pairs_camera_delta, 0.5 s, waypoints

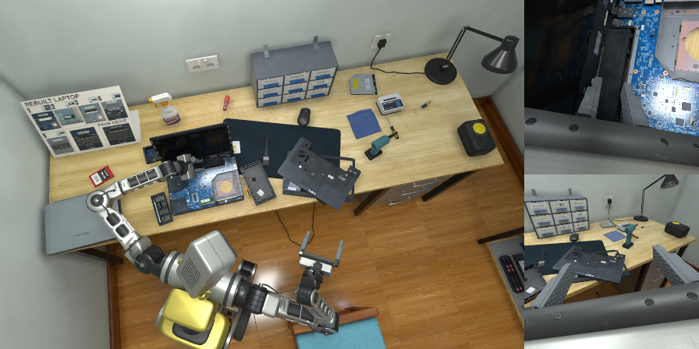R 223 232 1206, 37 -80 48, 91 20 -37, 110. L -290 -43 1586, 50 -11 86, 22 98 0, 28. Base. Camera 1511, 1 -36 -93

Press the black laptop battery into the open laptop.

R: position x=+0 y=+0 z=+0 | L: position x=+0 y=+1 z=+2 rotation rx=-1.0 ry=+0.6 rz=-0.2 grip=-4 | base forward=+0 left=+0 turn_left=+0.0
